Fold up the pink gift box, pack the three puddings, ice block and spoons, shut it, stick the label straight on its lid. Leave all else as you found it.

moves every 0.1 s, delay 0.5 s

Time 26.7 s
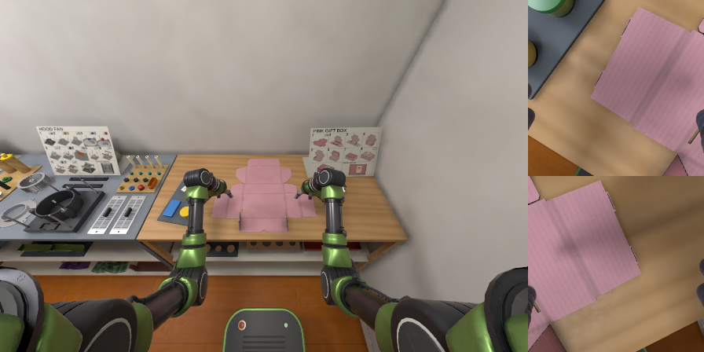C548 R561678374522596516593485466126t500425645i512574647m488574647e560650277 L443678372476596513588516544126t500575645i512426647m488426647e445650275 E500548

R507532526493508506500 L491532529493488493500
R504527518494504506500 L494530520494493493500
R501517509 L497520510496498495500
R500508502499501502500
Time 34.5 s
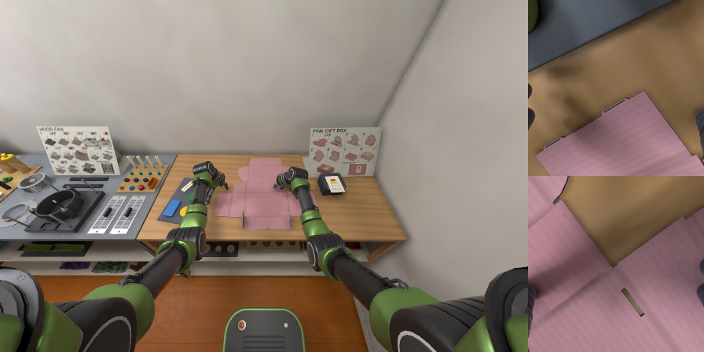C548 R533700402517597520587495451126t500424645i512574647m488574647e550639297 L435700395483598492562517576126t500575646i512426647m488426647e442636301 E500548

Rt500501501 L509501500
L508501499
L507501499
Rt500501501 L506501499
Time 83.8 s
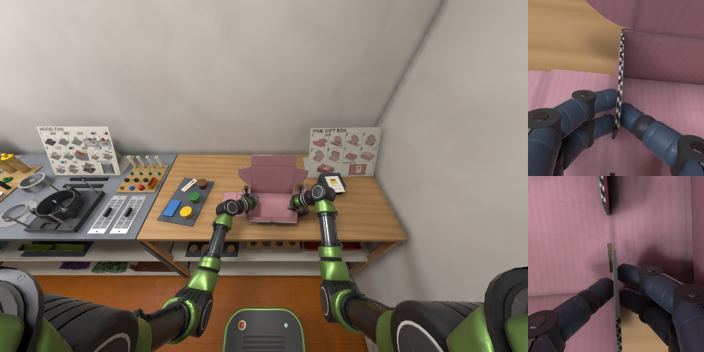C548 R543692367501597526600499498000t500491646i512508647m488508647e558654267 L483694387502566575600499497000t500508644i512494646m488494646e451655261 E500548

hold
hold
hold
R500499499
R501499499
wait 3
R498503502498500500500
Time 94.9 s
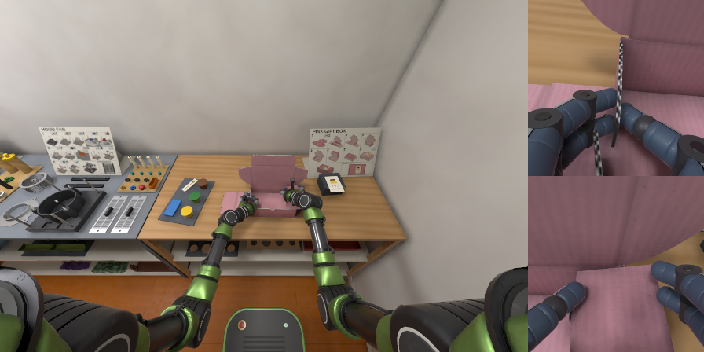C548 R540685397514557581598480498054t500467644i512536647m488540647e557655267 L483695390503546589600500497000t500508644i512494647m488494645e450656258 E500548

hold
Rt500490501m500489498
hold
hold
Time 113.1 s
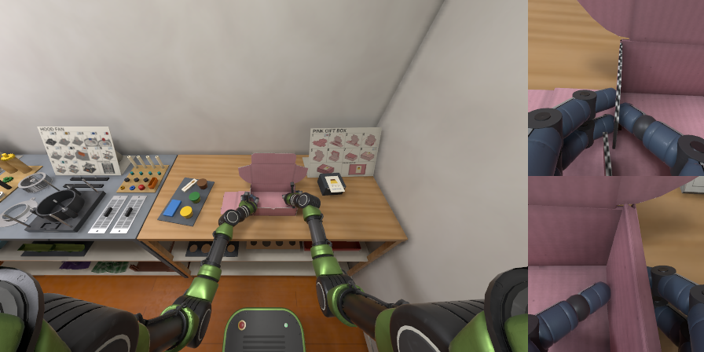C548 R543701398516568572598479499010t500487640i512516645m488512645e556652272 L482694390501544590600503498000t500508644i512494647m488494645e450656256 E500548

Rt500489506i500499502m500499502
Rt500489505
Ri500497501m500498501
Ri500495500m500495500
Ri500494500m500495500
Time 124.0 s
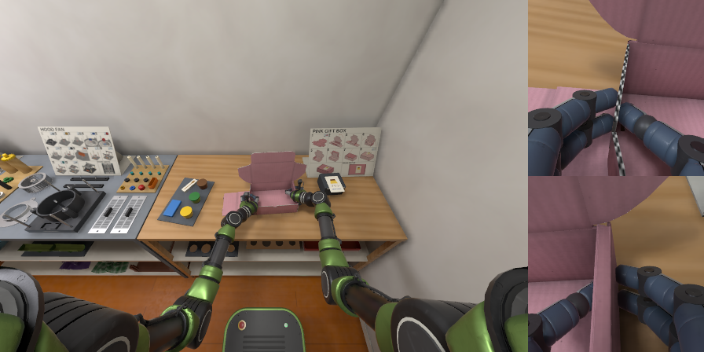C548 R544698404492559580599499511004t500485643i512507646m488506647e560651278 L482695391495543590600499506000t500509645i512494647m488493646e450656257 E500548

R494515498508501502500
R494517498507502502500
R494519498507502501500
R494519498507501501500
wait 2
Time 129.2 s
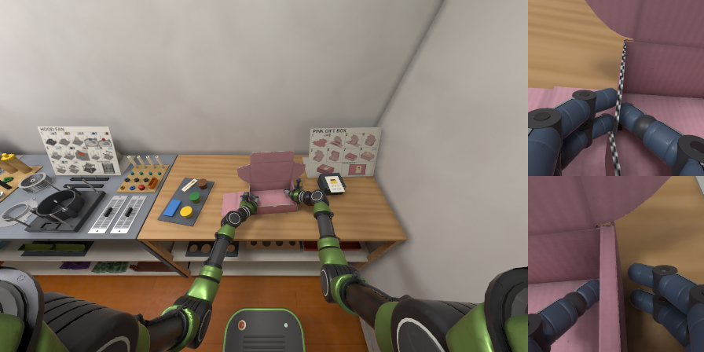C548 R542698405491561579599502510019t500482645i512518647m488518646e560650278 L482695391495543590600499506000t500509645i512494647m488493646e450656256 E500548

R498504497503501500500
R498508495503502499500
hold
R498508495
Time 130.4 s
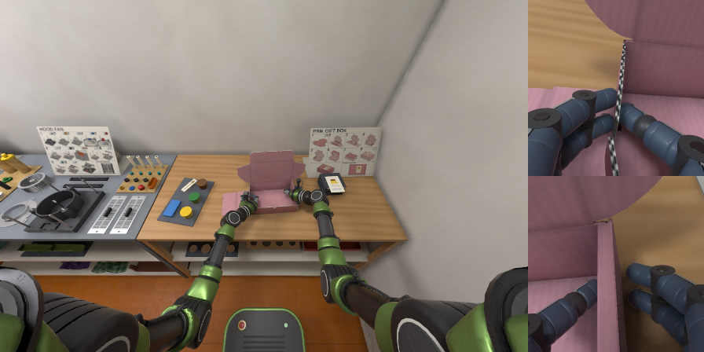C548 R542698404492563577600502509017t500482645i512517647m488517647e560650277 L482694390496544590600499505000t500509645i512494647m488493646e450656255 E500548

Ri500494500m500495500
Rt500503499i500498499m500499500
Rt500510497i500495497m500496498
Rt500515494i500490495m500492496
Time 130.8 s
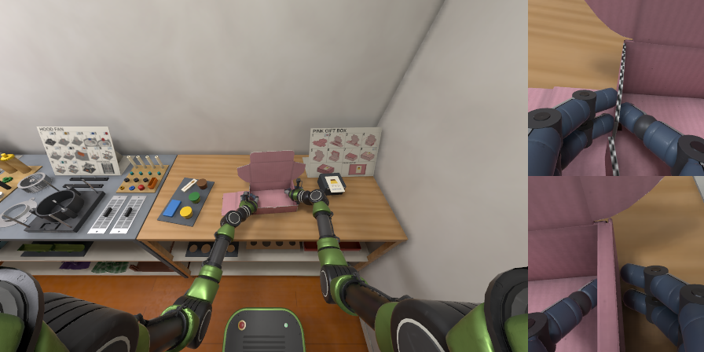C548 R542698404493563577600500509009t500486646i512511647m488512647e560650277 L482694390496544590600499505000t500509645i512494647m488493646e450656256 E500548

Rt500517492i500486493m500488494
hold
R498509497506500499500
R497511498508500499500m500488495
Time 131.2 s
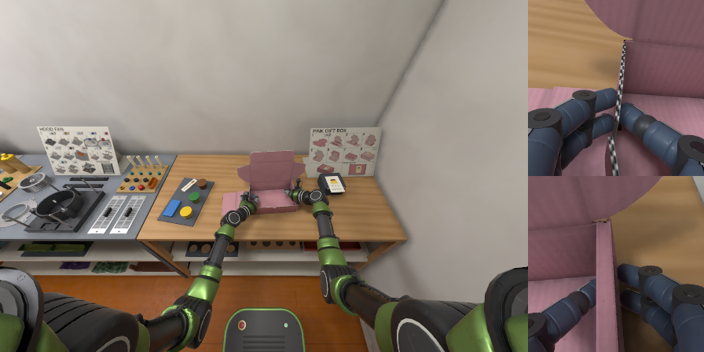C548 R543698404494563577600500508007t500485646i512509647m488509647e560650277 L482694390496544590600499505000t500509645i512494647m488493646e450656256 E500548

Rt500516493i500487494
R498512498508500500500
hold
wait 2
R497508499503500500500t500514494i500489495m500490496
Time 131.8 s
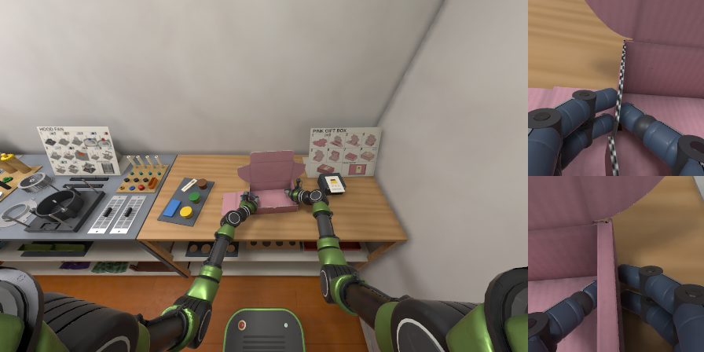C548 R542698404494563578600499509004t500487645i512508647m488508646e560650277 L482694390496544590600499505000t500509645i512494647m488493646e450656256 E500548

R497505499499500500500t500506498i500495498m500496498
R497502500496500500500t500499500i500501500m500501500
R498499500495500499500t500498500i500502500m500502500
R498498500496500499500t500496500i500502500m500502500
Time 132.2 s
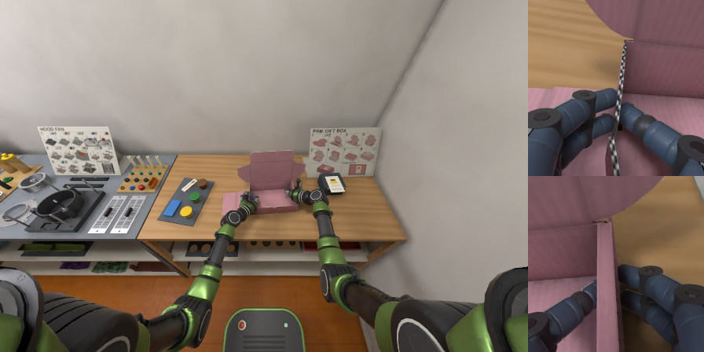C548 R543699405493563577600499509004t500487645i512508647m488508646e560650278 L482694391496544590600499506000t500509645i512494647m488493646e451656256 E500548

Rt500496500i500503500m500503500
R499498499t500493500i500510499m500509499
Ri500510499m500510499
Rt500496500i500507500m500506500
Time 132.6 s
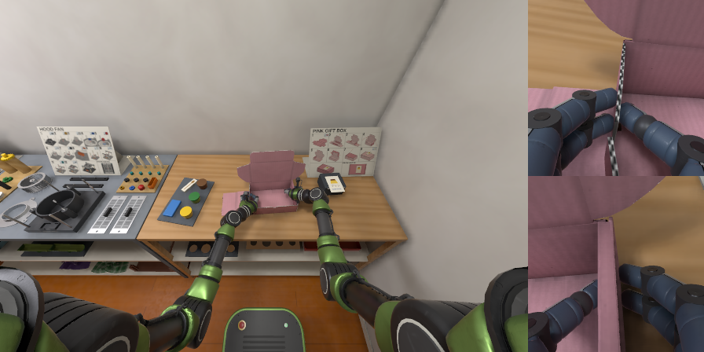C548 R542699404493567574600500509007t500486645i512510647m488510647e560650279 L482694390496544590600499505000t500509645i512494647m488493646e450656256 E500548

Rt500498500i500502500
Ri500499500
Rm500499500
R501500499
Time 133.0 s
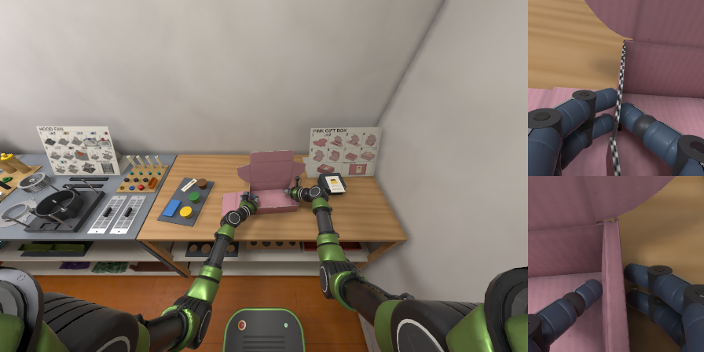C548 R542698404494569572600500509020t500480645i512517647m488516646e559649279 L482694390496544590600499506000t500509645i512494647m488493646e450656255 E500548

Rt500501500
hold
R501499499t500502500
hold
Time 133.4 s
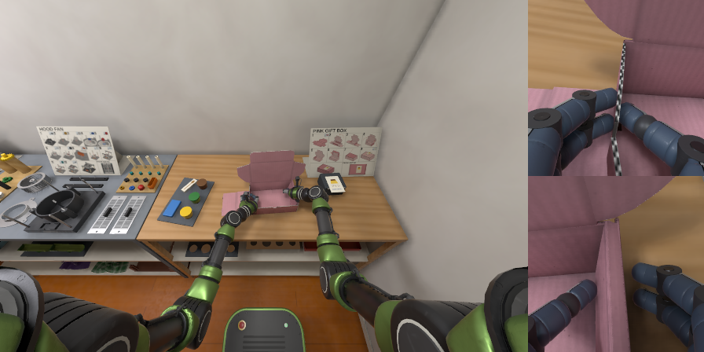C548 R542698404494569572600499509027t500476646i512520646m488520647e559649279 L482694390496544590600499506000t500509645i512494647m488493646e450656255 E500548

Rt500503500
R500500499
R500501499501500501500t500503499i500499500m500499500
R499504499503501502500t500507498i500495499m500495499
R499505499505501503500t500512495i500491497m500491497
R500505499507501502500t500515494i500489496m500489496
R500505498507500501500t500511495i500493497
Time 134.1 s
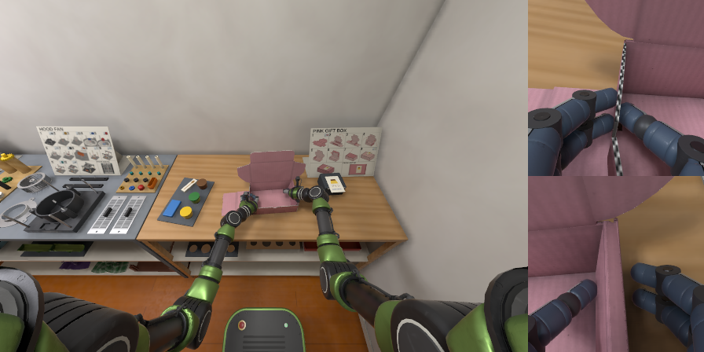C548 R542698404494569572600499509026t500477646i512520646m488520647e560649279 L482694390496544590600499506000t500509645i512494647m488493646e450656255 E500548

Rt500505499i500495499m500495499
Rt500498502i500499500m500498500
Rt500497502
R500506498504499501500t500497502i500500501m500500501
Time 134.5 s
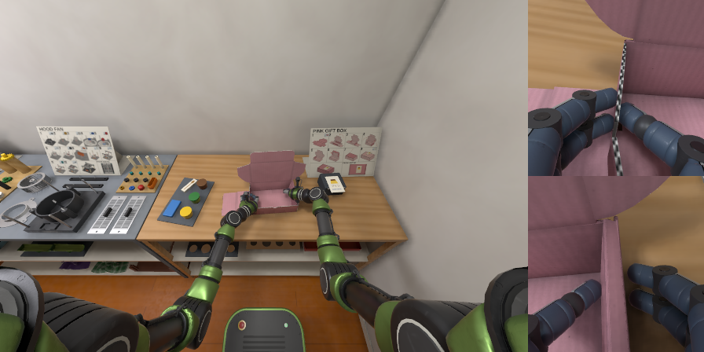C548 R542699404493567574600501509016t500482644i512516645m488516645e560650278 L482694390496544590600499506000t500509645i512494647m488493646e450656255 E500548

Ri500501501m500501501
Rt500495502i500505502m500505502
Rm500505501
R500507498506499499500
R500508498507499498500m500501500
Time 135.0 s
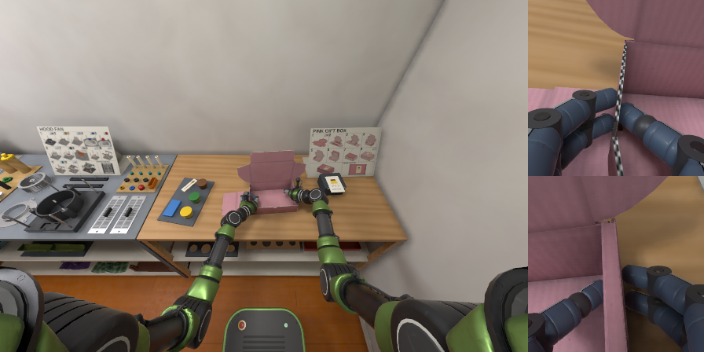C548 R542699404493565576600501508010t500486644i512513645m488513645e560650278 L482694390495544590600499506000t500509645i512494647m488493646e450656256 E500548

hold
hold
R500500500500500500500 L500500500500500500500
hold
hold
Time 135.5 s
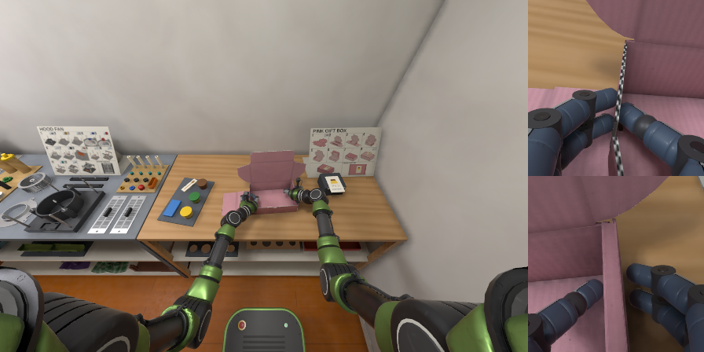C548 R542698404493565576600501508019t500482645i512517647m488518647e560650278 L482694390495544590600499506000t500509645i512494647m488493646e451656256 E500548

hold
hold
hold
R499507498508499499500t500501499
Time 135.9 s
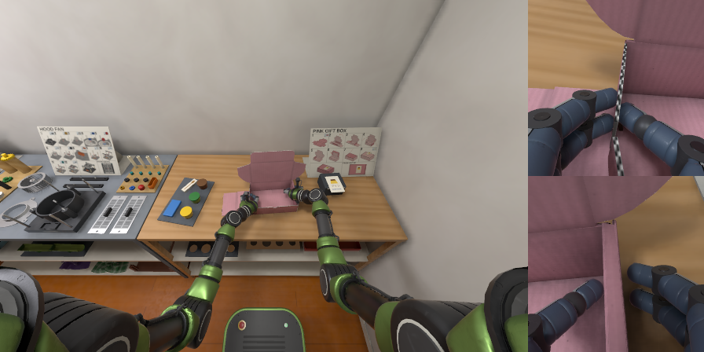C548 R542698405495565576600499508019t500481646i512518647m488518647e560650278 L482694390495544590600499506000t500509645i512494647m488493646e451656256 E500548

R499512497513499497500t500502499
R499513496512499497500
hold
hold
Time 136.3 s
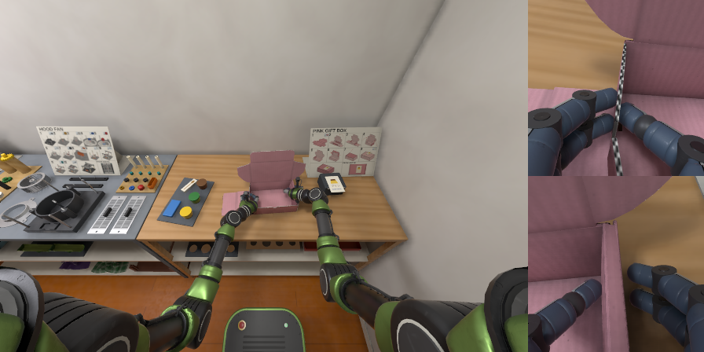C548 R542698404494565576600500508020t500480646i512518647m488518647e559650278 L482694390496544590600499506000t500509645i512494647m488493646e450656255 E500548

hold
Rt500502500
R498515496
R498514496t500500501i500495500m500495500
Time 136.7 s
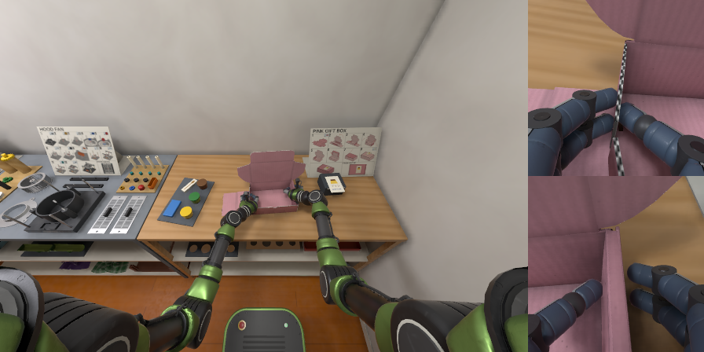C548 R542697406495560580600497508020t500481645i512518647m488518647e559650277 L482694390495544590600499506000t500509645i512494647m488493646e451656256 E500548

R498514496507499501500t500499500
R499513497506499502500i500495500m500495500
R499512497506499502500t500500499i500495500m500495500
Ri500495500m500495500
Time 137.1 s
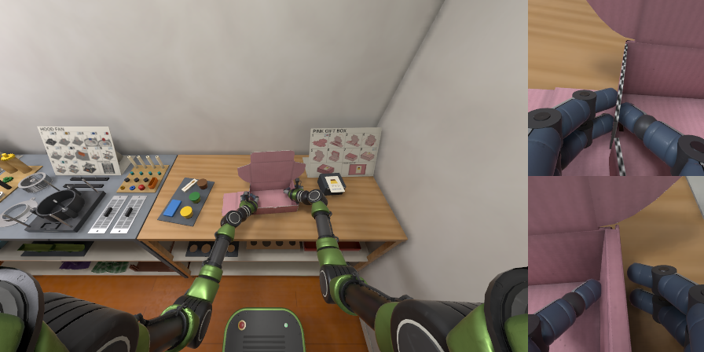C548 R543698406496561579600496508020t500481646i512518647m488518647e560650278 L482694391495544590600499506000t500509645i512494647m488493646e451656256 E500548

R499511497507499501500i500494500m500495500
Rt500503499i500497499m500497499
R498511497t500511496i500492496m500493496
Rt500518493i500487493m500488494
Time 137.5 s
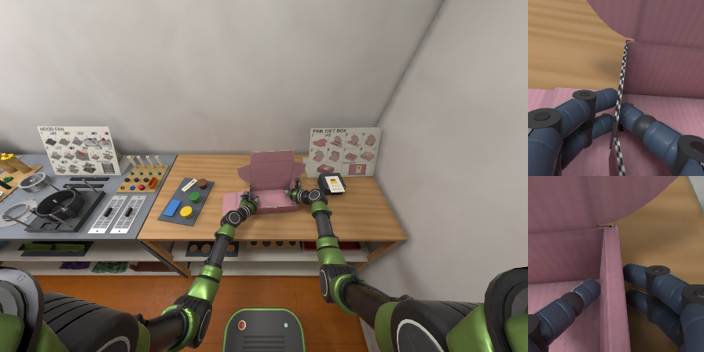C548 R543698405496562578600497508017t500479646i512513647m488513647e560650278 L482694391495544590600499506000t500509645i512494647m488493646e451656256 E500548

Rt500519492i500485493m500486493
hold
hold
R499510496506499501500
R499508496505499501500
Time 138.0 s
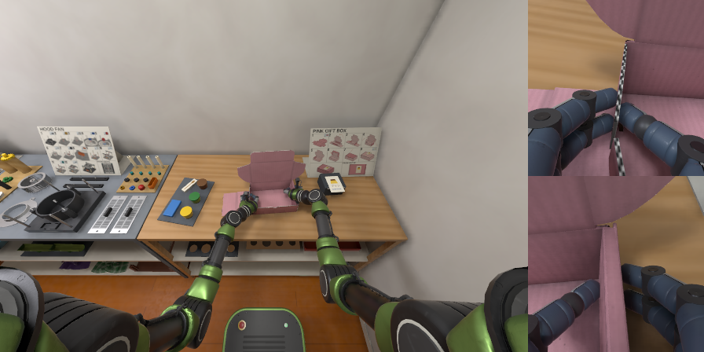C548 R543698405496562578600497508012t500481645i512510647m488510646e559650278 L482694390495544590600499506000t500509645i512494647m488493646e451656256 E500548

R499507496504499502500
R499506496
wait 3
R499504497502498502500
R499502497500498504500
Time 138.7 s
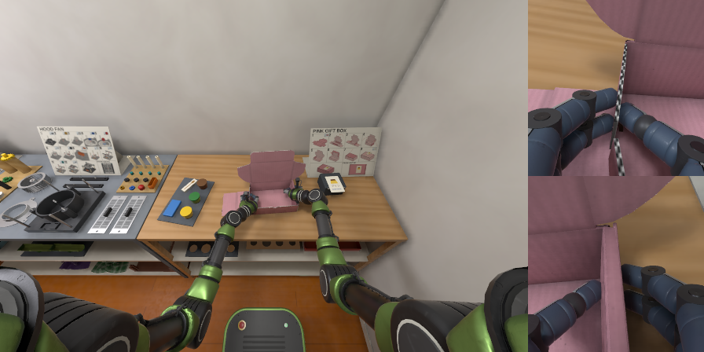C548 R543698405496563578600498507010t500482644i512510647m488510646e559650278 L482694390495544590600499506000t500509645i512494647m488493646e450656256 E500548

R499501497499498506500
R499499498498498506500t500512495i500485493m500485493
hold
R498498498499499503500
R498499498i500487494
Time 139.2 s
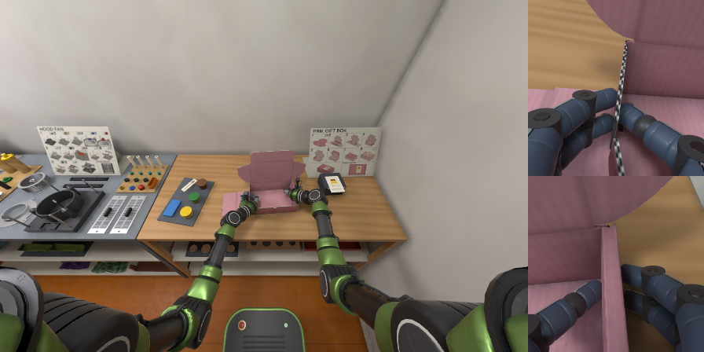C548 R543698405495563577600498507010t500483644i512510647m488510646e559650277 L482694390495544590600499506000t500509645i512494647m488493646e450656255 E500548

hold
hold
R497500499502500496500t500508497i500490495m500489495
R497501500504500493500t500506498i500492496m500491496
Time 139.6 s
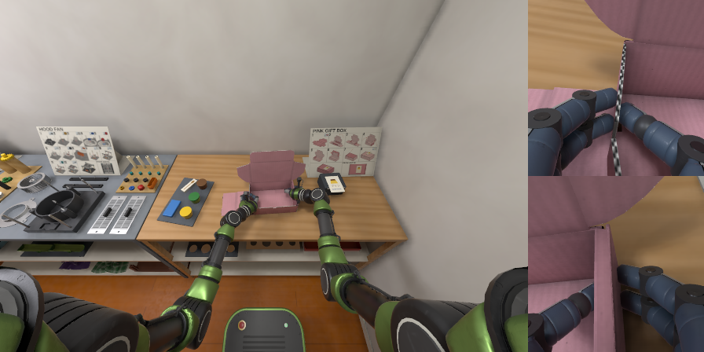C548 R542698404491565575600504508004t500487643i512508646m488508646e560650278 L481694390496544590600499506000t500509645i512494647m488493646e450656255 E500548

R496503500506500492500t500504499i500493497m500492497
R497505500507500495500t500503500i500494498
R497508499508500497500t500503500m500493498
R498510498508500498500t500503499m500495498
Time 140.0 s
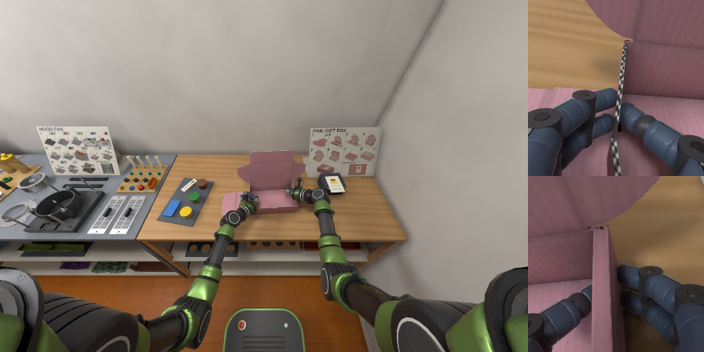C548 R542698404490565575599505509004t500487643i512508646m488508646e560650278 L481694390496544590600499505000t500509645i512494647m488493646e450656255 E500548

R497511498508500499500i500495498m500496498
Rm500497499
Ri500496499 L501501500
Rt500503499
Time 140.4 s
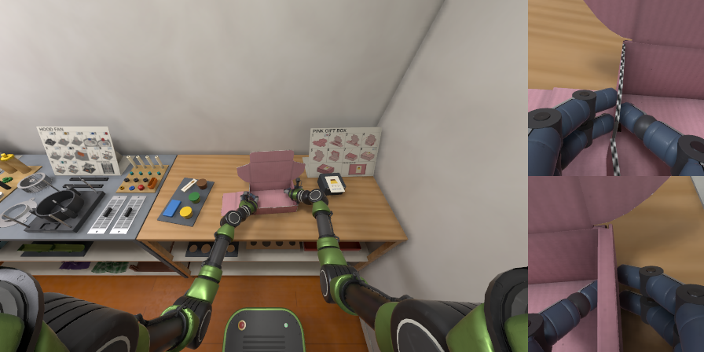C548 R542698405494562578600498509005t500486644i512508646m488508646e559650277 L481694390496544590600499505000t500509645i512494647m488493646e450656255 E500548

R497511498
hold
R497512498508500499500
R497513498509500498500
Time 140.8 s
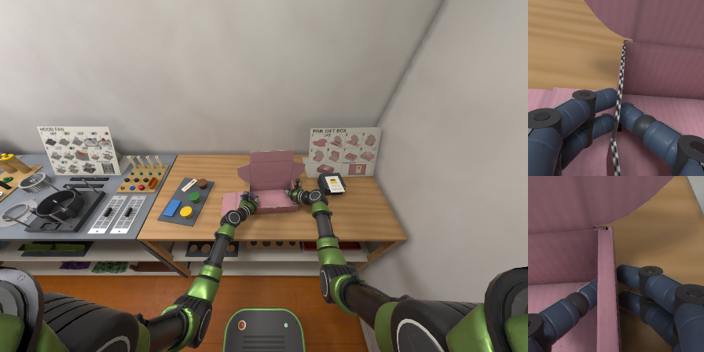C548 R543698405495561579600496509006t500485644i512508646m488507646e560650278 L482694391496544590600498506000t500509645i512494647m488493646e450656256 E500548

R497515498510500497500t500504499
R497516498511500497500
R497517498
hold
R497518497
R497518497509501502500
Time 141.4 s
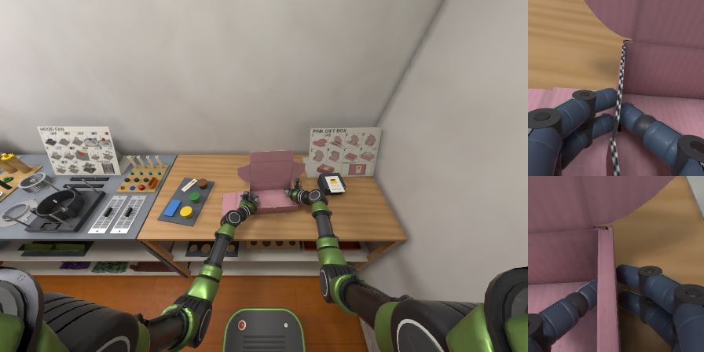C548 R543698406496561579599495509006t500484644i512508646m488507646e559650278 L482694391496544590600498506000t500509645i512494647m488493646e451656257 E500548

hold
hold
L501499501t500494497i500506497m500505498
L501498501t500498499i500502499m500502499
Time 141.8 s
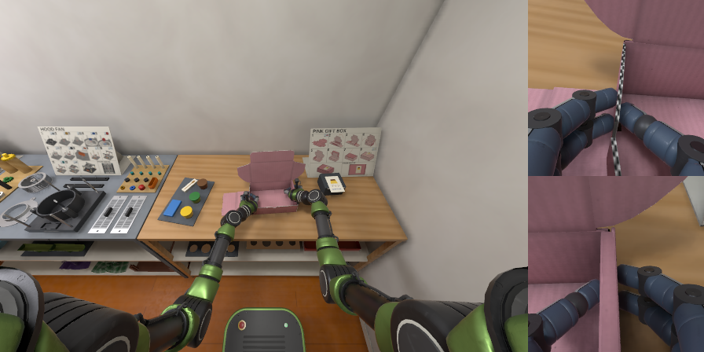C548 R543698406498559580599490510006t500483645i512507646m488506645e560650279 L482694391496544590600498506000t500509645i512494647m488493646e451656257 E500548

L501497501t500501500i500499500m500499500
L501495501499500500500t500502500i500498500m500498500
L501490501495500500500t500503500i500497500m500497500
L501485501489499500500t500504500i500496500m500496500
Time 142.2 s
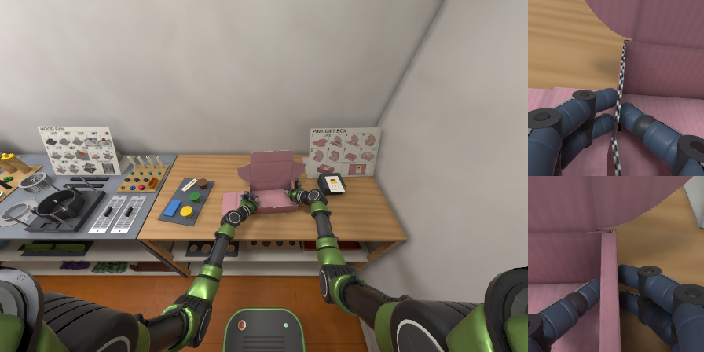C548 R543697406498559581599489511006t500483645i512507646m488506645e559650278 L482694391496544590600498506000t500509645i512494647m488493646e451656257 E500548

L501480501482499500500t500512500i500486499m500488500
L500477501478498500500t500520500i500479499m500481500
L497475500476497500500t500525501i500474500m500475500
L491475498475497501500t500527500i500473500m500473500
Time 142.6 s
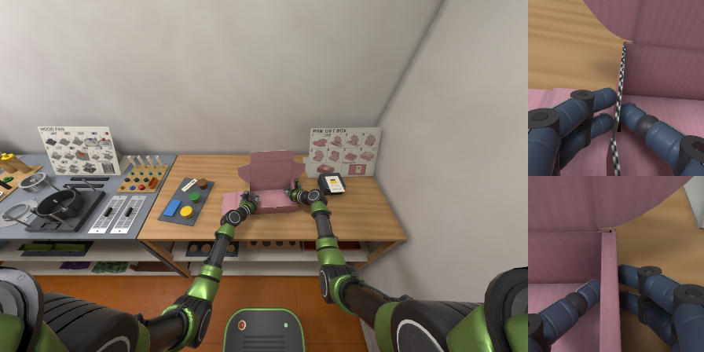C548 R543697406498559581599489511006t500483645i512507646m488506645e559650278 L482693391496544589600498506002t500511645i512492647m488491647e451656257 E500548

L478477494475495503500t500527500i500473500m500472500
L464480490476494504500t500527500i500472500m500472500
L453482486477492506500t500527500i500472500m500473500
L448485485478491506500t500516500i500480499m500480499
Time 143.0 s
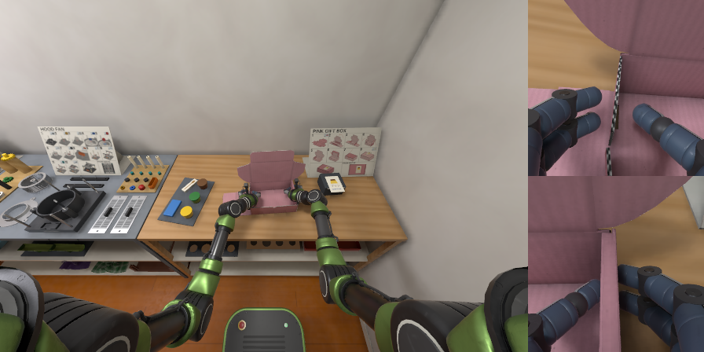C548 R543697406498559581599489510006t500483645i512507646m488506645e559650278 L482686391495561579600499507033t500526645i512476647m488477647e451655260 E500548

L451489485479487505500t500510499i500489499m500488499
L456494485482484503500
L463498486485481502500
L467502487487479501500
